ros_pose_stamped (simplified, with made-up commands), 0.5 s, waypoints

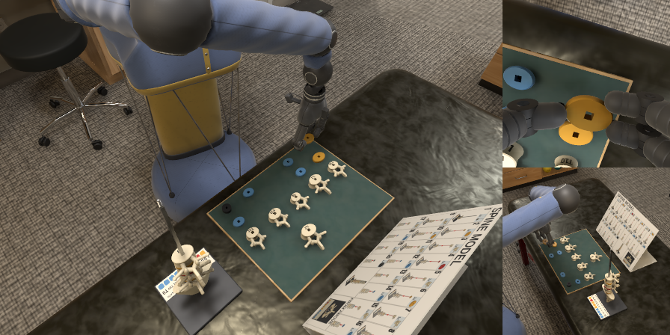R 486 261 727, 0 0 -100, -51 86 0, 34, tips 0 -29 158, 15 25 160, -15 30 160. Base. Camera 1097 -186 1551, -56 23 -79, 41 91 -3
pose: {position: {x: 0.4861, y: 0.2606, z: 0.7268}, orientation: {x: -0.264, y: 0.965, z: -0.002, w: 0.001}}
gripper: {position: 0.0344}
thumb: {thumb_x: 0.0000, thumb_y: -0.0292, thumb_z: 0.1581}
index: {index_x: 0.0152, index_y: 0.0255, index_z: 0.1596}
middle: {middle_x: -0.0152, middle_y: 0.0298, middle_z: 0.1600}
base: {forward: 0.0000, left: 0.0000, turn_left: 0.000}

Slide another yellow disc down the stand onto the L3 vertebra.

pose: {position: {x: 0.5557, y: 0.1455, z: 0.8466}, orientation: {x: -0.264, y: 0.965, z: -0.002, w: 0.001}}
gripper: {position: 0.0196}
thumb: {thumb_x: 0.0000, thumb_y: -0.0254, thumb_z: 0.1567}
index: {index_x: 0.0152, index_y: 0.0232, index_z: 0.1588}
middle: {middle_x: -0.0152, middle_y: 0.0259, middle_z: 0.1589}
base: {forward: 0.0001, left: 0.0001, turn_left: 0.000}
